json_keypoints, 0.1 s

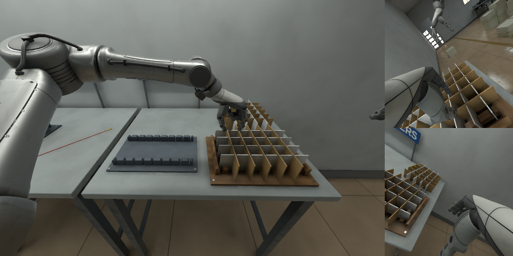R 503 -450 250, 0 0 -100, 100 0 0, 104, tips 9 -10 133, 25 112 135, 7 113 135, -11 113 131. L 580 -65 161, 2 -11 -99, -14 98 -11, 21, tips 14 -25 134, 17 -77 136, 7 -47 79, -11 -44 71. Base. Head 9 33. Camera 142 11 438, 82 13 -55, 15 -99 0
{"right": {"points": [503.8, -450.4, 370.4, 441.6, -450.2, 250.6, 565.3, -450.2, 250.3], "thumb": [8.8, -10.0, 133.1], "index": [24.9, 112.3, 134.9], "middle": [6.5, 112.7, 135.3], "ring": [-11.4, 113.1, 131.3]}, "left": {"points": [577.8, -51.6, 280.2, 577.4, -44.8, 158.6, 583.0, -85.3, 163.3], "thumb": [14.3, -24.7, 134.1], "index": [16.6, -76.8, 135.6], "middle": [6.5, -47.3, 79.2], "ring": [-10.5, -43.7, 71.1]}, "base": [0.0, 0.0, 0.000], "head": [0.153, 0.580]}

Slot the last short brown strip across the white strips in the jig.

{"right": {"points": [503.6, -450.2, 370.6, 441.5, -450.0, 250.7, 565.2, -450.0, 250.5], "thumb": [8.8, -9.9, 133.1], "index": [24.9, 112.2, 134.9]}, "left": {"points": [552.9, -40.4, 314.4, 551.9, -31.0, 192.6, 558.2, -76.6, 197.8], "thumb": [13.4, -21.4, 134.0], "index": [15.7, -80.6, 135.5], "middle": [7.0, -47.4, 80.3], "ring": [-10.6, -43.7, 71.2]}, "base": [0.0, -0.1, 0.000]}
